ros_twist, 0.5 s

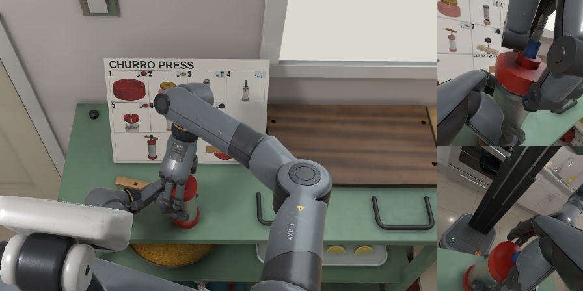R 470 57 170, 0 0 -100, -100 9 0, 80, tips 16 -2 124, 28 95 125, 6 95 125, -13 40 66. L 471 53 76, 4 -78 -62, -100 -5 0, 46, tips 17 -15 124, 26 -75 124, 6 -80 125, -14 -43 56. Base. Camera -59 -193 1223, 52 17 -84, 31 -95 0

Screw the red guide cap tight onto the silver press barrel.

right_twist: {linear: {x: 0.000, y: 0.002, z: 0.000}, angular: {x: 0.00, y: 0.00, z: -0.08}}
right_gripper: {position: 0.063}
right_thumb: {thumb_x: 0.000, thumb_y: 0.014, thumb_z: 0.000}
right_index: {index_x: -0.002, index_y: -0.007, index_z: 0.000}
right_middle: {middle_x: 0.000, middle_y: -0.014, middle_z: 0.000}
right_ring: {ring_x: 0.000, ring_y: 0.000, ring_z: 0.000}
left_twist: {linear: {x: 0.000, y: 0.000, z: 0.000}, angular: {x: 0.00, y: 0.00, z: 0.00}}
left_gripper: {position: 0.031}
left_thumb: {thumb_x: -0.001, thumb_y: 0.002, thumb_z: 0.000}
left_index: {index_x: 0.000, index_y: 0.000, index_z: 0.000}
left_middle: {middle_x: 0.000, middle_y: -0.002, middle_z: 0.000}
left_ring: {ring_x: 0.000, ring_y: 0.000, ring_z: 0.000}
cmd_vel: {linear: {x: 0.000, y: 0.000}, angular: {z: 0.000}}
